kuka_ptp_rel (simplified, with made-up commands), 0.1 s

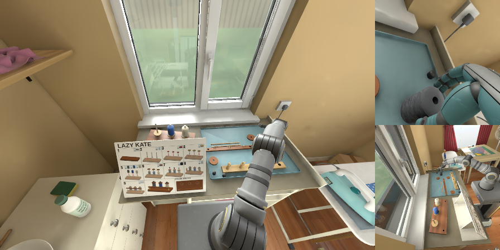R joints 33 61 -18 55 13 29 6, 538 -433 72, 0 0 -100, 61 -79 0, 55, tips 12 5 104, 18 72 105, 4 73 105. Torso joints 588. Base. Camera 22 153 717, 72 -5 -69, -6 -100 0

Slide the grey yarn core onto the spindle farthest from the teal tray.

PTP_REL {A1 0.01, A2 0.05, A3 0.02, A4 0.03, A5 0.00, A6 -0.09, A7 0.00}
